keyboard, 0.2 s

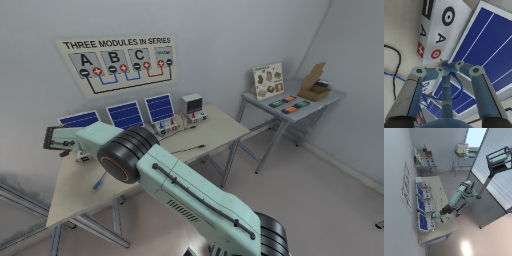R -515 487 485, -24 71 66, -23 -70 67, 1, tips 0 -4 139, 10 2 143, -11 1 143. Base. Camera 1443, 0 63 77, 100 0 0

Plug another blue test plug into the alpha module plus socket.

> a1 f5 s1 i1 z18
